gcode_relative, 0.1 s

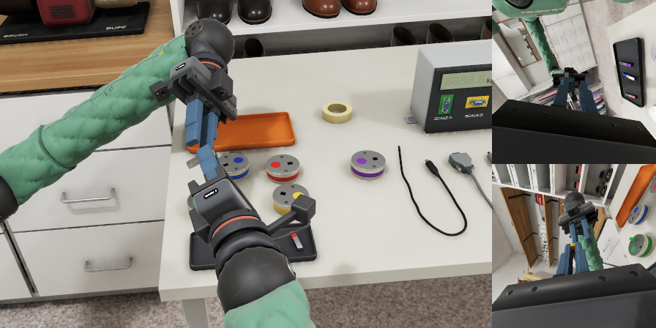R 446 583 177, -35 92 17, 32 29 -90, 7. L 426 636 167, 3 -96 -29, 52 26 -81, 20. Camera 552 14 585, -8 80 -59, 100 6 -5

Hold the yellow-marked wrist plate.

T1 G91 G1 X7.6 Y0.8 Z-0.3 A0.0 B-2.9 C0.0 S0.0
T2 G91 G1 X3.8 Y2.0 Z-3.4 A1.3 B-1.7 C-3.1 S19.8
